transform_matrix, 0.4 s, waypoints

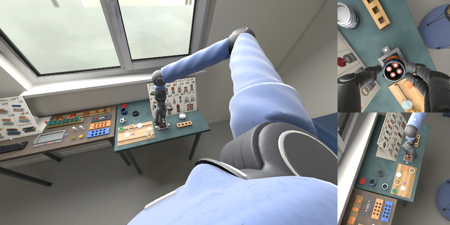R 622 -333 76, -1 1 -100, -59 81 2, 60, tips 0 -42 176, 15 40 178, -15 41 178. Head -35 46. Camera 122 -53 763, 57 -39 -72, -57 -82 0
matrix: -0.810 -0.587 -0.010 0.622 -0.587 0.810 0.014 -0.333 0.000 0.017 -1.000 0.076; gripper: 0.060; thumb: 0.000 -0.042 0.176; index: 0.015 0.040 0.178; middle: -0.015 0.041 0.178
head: -0.606 0.803

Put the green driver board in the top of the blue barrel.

gripper: 0.141; thumb: 0.000 -0.088 0.178; index: 0.015 0.087 0.179; middle: -0.015 0.085 0.180
head: -0.604 0.803
